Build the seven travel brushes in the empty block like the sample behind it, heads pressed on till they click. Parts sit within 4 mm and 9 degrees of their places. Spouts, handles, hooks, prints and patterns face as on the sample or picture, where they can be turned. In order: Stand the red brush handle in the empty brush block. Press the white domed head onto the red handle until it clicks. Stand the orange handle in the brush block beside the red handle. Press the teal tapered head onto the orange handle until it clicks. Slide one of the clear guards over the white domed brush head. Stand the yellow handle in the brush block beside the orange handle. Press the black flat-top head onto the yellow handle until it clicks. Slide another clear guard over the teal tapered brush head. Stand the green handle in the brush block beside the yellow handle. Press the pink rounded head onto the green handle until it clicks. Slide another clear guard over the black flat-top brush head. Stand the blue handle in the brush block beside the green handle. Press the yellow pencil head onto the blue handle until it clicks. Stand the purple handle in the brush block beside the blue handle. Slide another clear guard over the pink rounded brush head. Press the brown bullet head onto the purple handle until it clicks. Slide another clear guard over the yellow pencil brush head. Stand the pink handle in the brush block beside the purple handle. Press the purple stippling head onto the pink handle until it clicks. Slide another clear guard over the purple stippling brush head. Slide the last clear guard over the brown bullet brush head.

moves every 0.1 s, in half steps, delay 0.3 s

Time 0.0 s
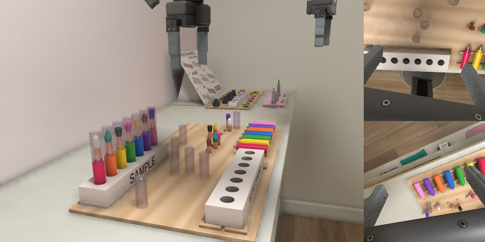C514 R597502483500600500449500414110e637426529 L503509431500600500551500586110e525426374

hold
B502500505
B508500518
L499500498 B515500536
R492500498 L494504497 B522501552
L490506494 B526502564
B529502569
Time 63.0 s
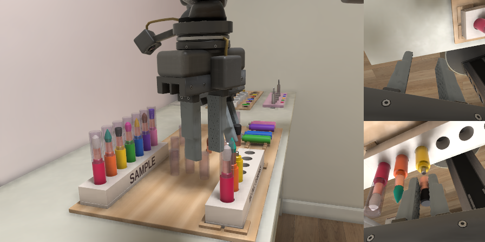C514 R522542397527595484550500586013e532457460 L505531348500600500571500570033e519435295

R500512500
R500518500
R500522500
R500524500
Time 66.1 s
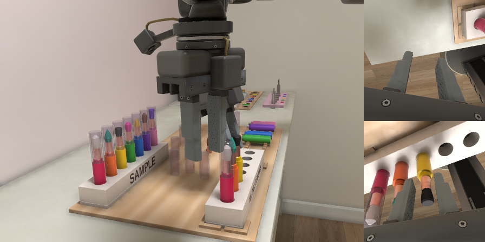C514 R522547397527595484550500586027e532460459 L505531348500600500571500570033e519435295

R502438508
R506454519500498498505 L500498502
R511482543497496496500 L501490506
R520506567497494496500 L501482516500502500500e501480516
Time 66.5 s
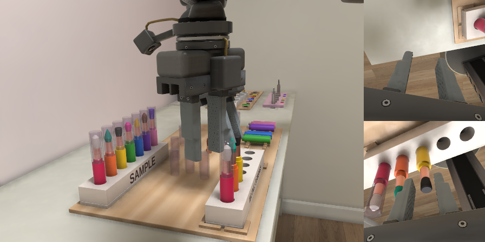C514 R522540397527595484550500586027e532456460 L505531348500600500571500570033e519435295

R524524591499494496500 L502478542500506500500
R529528604499494496500 L504484571500508500503
R530528608499494496500 L505500595500510500500
R530528610497494496500e526512599 L505518607500510500500
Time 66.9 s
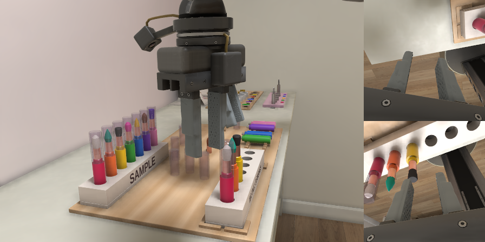C514 R524535404529594484549500587032e533452468 L505529349500600500571500570033e520433296

R528528609499494496500e529506592 L506528613500510500500
R528528609499494496500e532506589 L507530615500510500500
R529526606499494496500 L509530615500510500500
R532526608499494496500 L507528615500512502500
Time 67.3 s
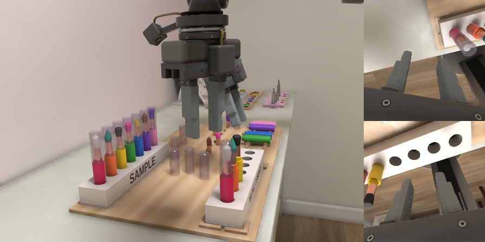C514 R530541424531594484545500589032e536456487 L506529365500600500576500566036e515432311

R532528608499494496500 L506530613502512502500e500526610
R530526610499494496500 L507530615502510502500e508522611
R528526609499494496500 L506530613502510500500
R527526607499494496500 L508528611500510500500
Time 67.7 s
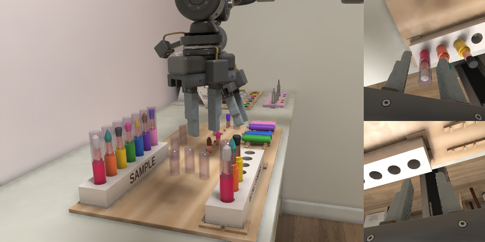C514 R535546445534593484541500591032e543457503 L507535387500600499580500560036e512437333

R526528601499494496500 L506528601500510500500
R526526591499494496500e537504544 L505530587500510502500
R520526567499496496500e524504530 L504530558
R510524541 L502530530502504502500
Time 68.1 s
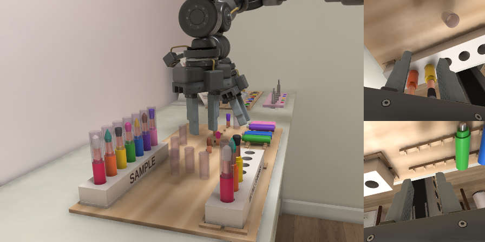C514 R541551467537592485538500593032e552459517 L508540409500600500584500554036e514442355

R505524517500498500500 L500528508502502500500
R501522504 L498530500
R500514498 L500526498
R500508498 L500522500
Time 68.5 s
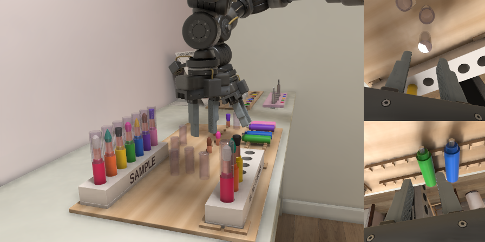C514 R545556481540591485535500594032e558461524 L509546422500600499587501550036e518448368

L500514500
L500508500
L500502498
hold
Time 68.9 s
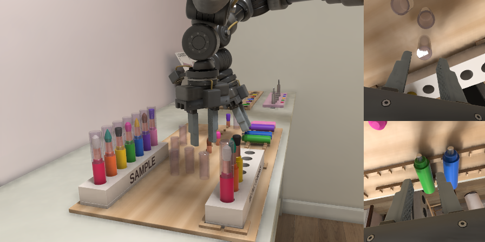C514 R545560481539591485534500594032e558463524 L509551423500600500587500550036e517452369

hold
hold
R500506500 L500506500
R502514500 L500516500
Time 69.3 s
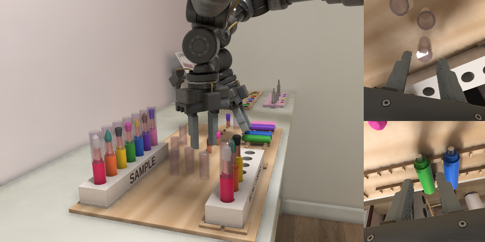C514 R545560481539591485535500594032e558463523 L509552422500600500587500550036e517453369

R502532500 L500532500
R500542500 L500544500
R500540500 L502540500
R500526500 L500526500e504516507
L500512500e501502504
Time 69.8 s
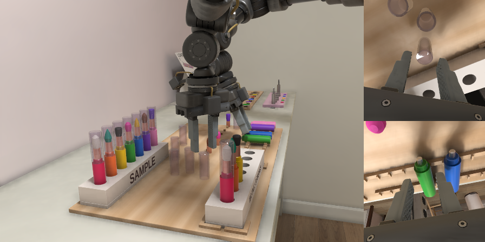C514 R545562481539591485534500594032e558465523 L509555422500600500587500550036e517455369

hold
hold
R500498500500500500482 L500498500500500500485
hold
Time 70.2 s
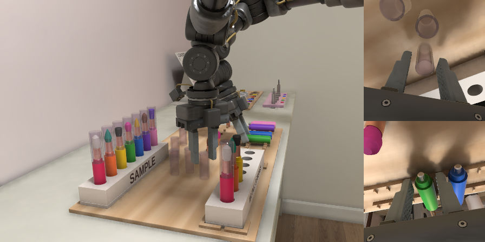C514 R545568481540591485535500594032e557468522 L509561423500600500587500550036e518459371

R500500500
hold
L500500498500500500496
hold
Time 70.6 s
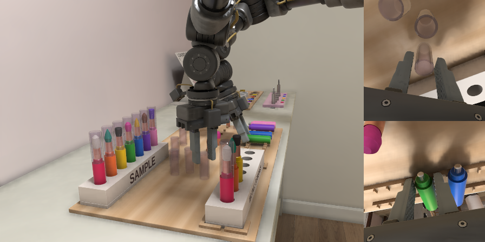C514 R545568481539591485535500594023e557468522 L509561423500600500587500550023e518459371

R500498498500500500490
R500490498 L500494500
R500476498 L502484500
R499458494497496507500 L502458498
R497446486495490513500 L503432493
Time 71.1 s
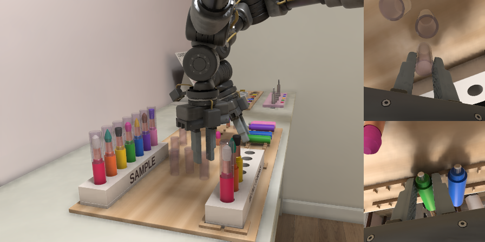C514 R545568481539591485535500594022e557468522 L509561422500600500587500550023e517459370

R494450471492484522500 L506406480
R489464457489480529500 L511396461e494414450
R487474445488478533500e513478512 L513394440
R484476442488478533500 L513400424
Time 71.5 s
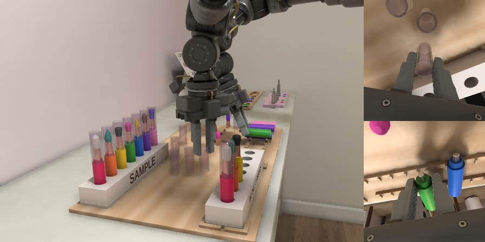C514 R545561480536592485532503595022e559464524 L509554422500600500587500550023e517454369

R484476440488478533500 L517408413
R484476438487476535500 L518420407
R485476438487476535500 L520444404
R486476440486476533500 L520470406
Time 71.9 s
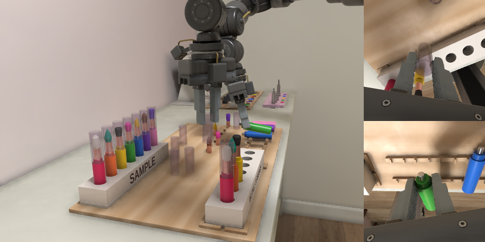C514 R542555471519597482516514598022e561459527 L511535412500600500587500550023e516438357

R484476440486478533500 L518490409
R484478442486478533500 L516498417e502488426
R484476440487476535500 L512500438
R486476440489476535500 L509500464
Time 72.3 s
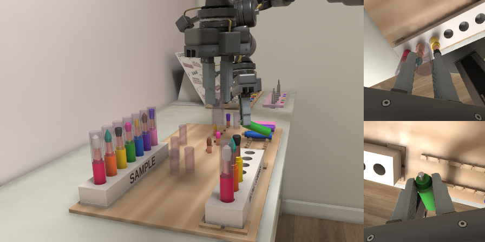C514 R539551459500597476496524597022e562459527 L515523394500600501587500550023e515429338

R486476440487476535500 L505500485
R486478442486478533500
R484480442486478533500e502528498
R484486440488478533500e495534497
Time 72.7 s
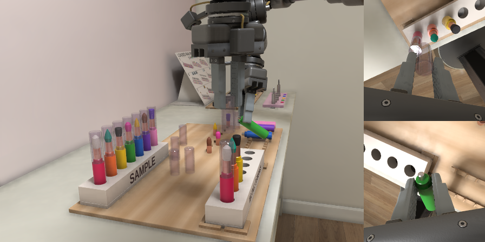C514 R536546447483593467475529592022e562461527 L517522382500600500587500550023e515427326

R485492438489476535500e500548498
R486496440487476535500e510562500
R486498442486476533500
R484500442486478533500
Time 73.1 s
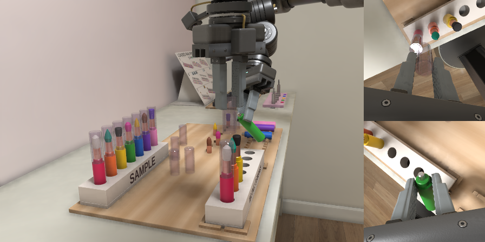C514 R533542436469584455455528585022e561466526 L518522381500600500587500550023e515427325

R484498442487478535500
R486498440487476535500
R486498440487476535500
R486498440487476535500
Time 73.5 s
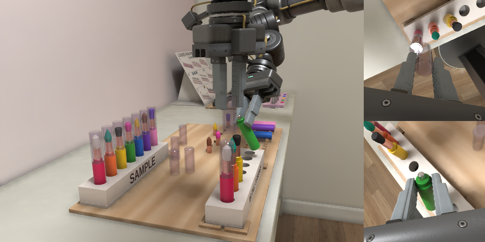C514 R530542424459571443436522574022e562478526 L518522381500600500587500550023e515427325

R489500445486476533500
R491500453488478531500
R492500469489484525500e515540491
R496498482493490518500e509522496
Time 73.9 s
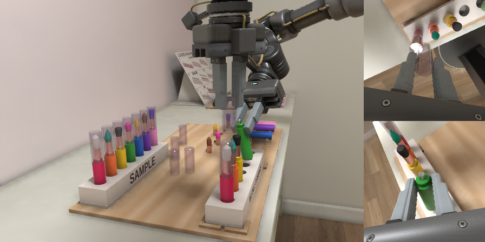C514 R528542412454556431422511561022e566494524 L518522381500600500587500550023e515427325

hold
hold
R500500500
hold
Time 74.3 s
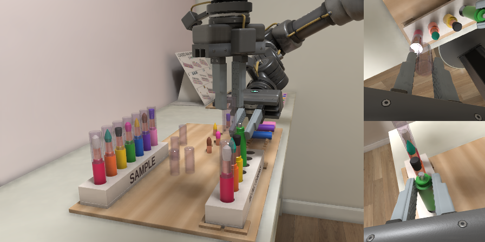C514 R526542406454543422414501551022e569503522 L517522381500600500587500550023e515427325

hold
R500502500 L503500504
R500506500 L504502509
R500516500498500502500 L508506521
R500526502 L510510529
R502536502 L510510529
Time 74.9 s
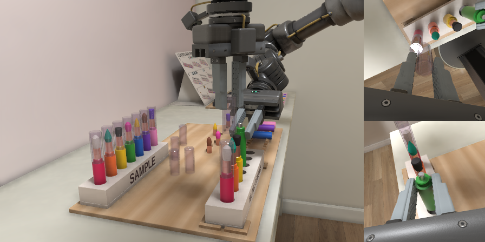C514 R526541405454543422414500551022e569503522 L518522381500600500587500550023e515427326

R500540500 L508506519
R500540500 L504502507
R500534498
R502522500
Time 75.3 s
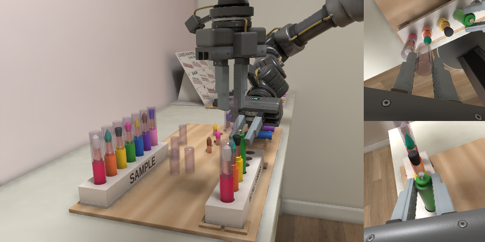C514 R526546406454541422414499551022e571507522 L519524386500600500587500550023e515428331

R500512500500500500520
R500504500
hold
hold
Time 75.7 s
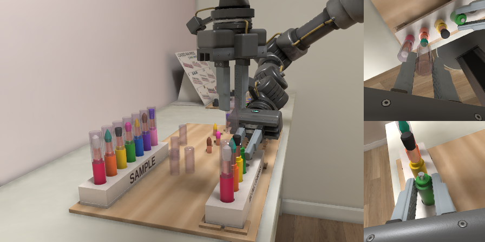C514 R526553405454542422414499551022e573511521 L520524387500600500587500550023e515429332

hold
hold
hold
R500490500
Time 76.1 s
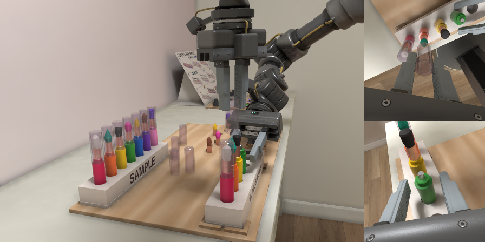C514 R526553406454542422414499551042e574511521 L520524387500600500587500550023e515429332

R500476500
R500448500
R500424500
R500416500e470440512
R500428500e471442510
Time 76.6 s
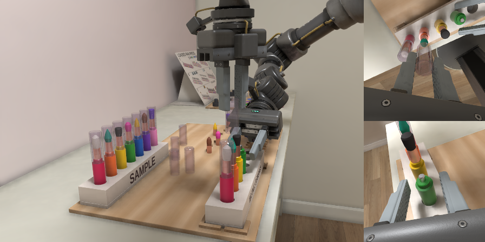C514 R526551406454541422414499551042e573510521 L520524387500600500587500550023e515429332

R500456500e481462506
R500480500499500496500e492484502
R500494500493506487500
R500498500484514473500
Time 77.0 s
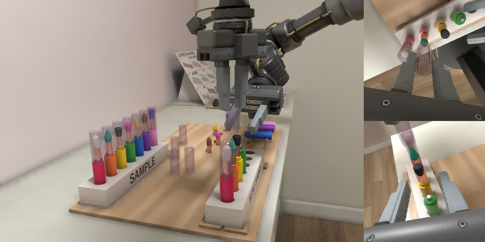C514 R526537406453541422414499551042e568500523 L520524387500600500587500550023e515429332

R502502500469528449500
R500500500457538427500
R500500500451544416500
R500500500450546412500e500500500
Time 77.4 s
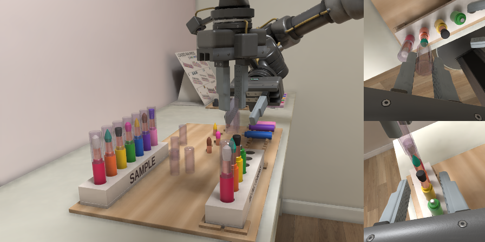C514 R526534406454542422416509554042e568499523 L520524387500600500587500550023e515429332

R500500498448548413500
R500498498451546416500
R502500500460536433500e500500500
R500500502472526453500
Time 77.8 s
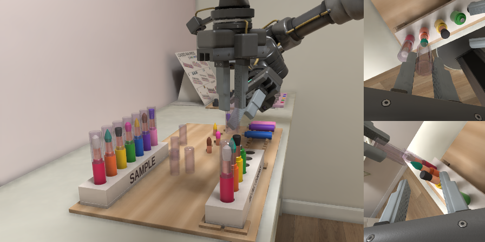C514 R526534406454542422452562562042e568500523 L520524387500600500587500550023e515429332

R499502506486516472500
R498502513496510480500
R498508533504510477500
R498516553506514470486
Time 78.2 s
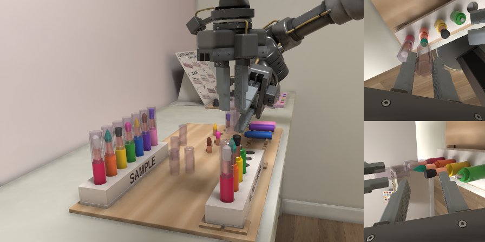C514 R526534406454542422502589546042e568500523 L520524387500600500587500550023e515429332

R496520574507518466500
R497524586507518462500
R496526593507518462500
R496526593509518462500
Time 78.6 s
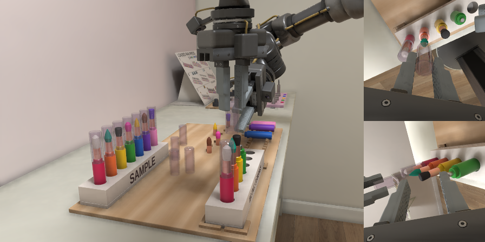C514 R526536411455549425520587545042e569495526 L520524387500600500587500550023e515429332

R498526590509518462500e520448529
R496524591507518462500e519448525
R496526591506518460500e521458524
R496524593507518462500e518464517
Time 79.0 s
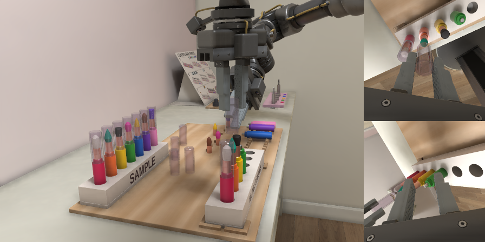C514 R525541428460563433546577544028e573485533 L520524387500600500587500550023e515429332

R498526590509518462500e515470515
R496524591509518462500
R496526591509518462500
R496524593507518462500
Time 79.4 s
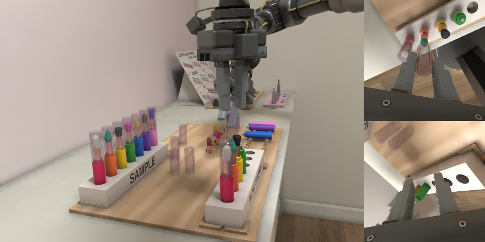C514 R524546446471575440570560540028e577477538 L520524387500600500587500550023e515429332

R498526590507518462500
R498524590507518462500
R497526588508518460500
R496524580509518462500
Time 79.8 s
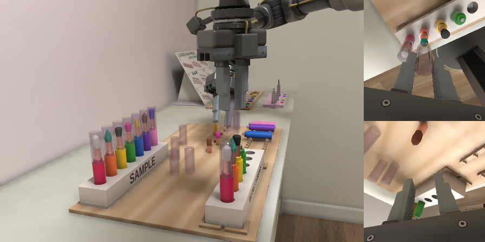C514 R523551464484583447586538533028e579473540 L520524387500600500587500550023e515429332

R496522562507516466500
R498518541505512475500
R500512522503508485500
R502508508
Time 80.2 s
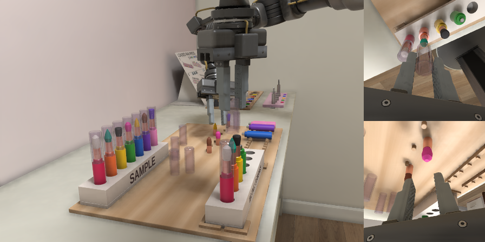C514 R523555481500587452597512523028e576471538 L520524387500600500587500550023e515429332

hold
hold
hold
R501508496 L500504500
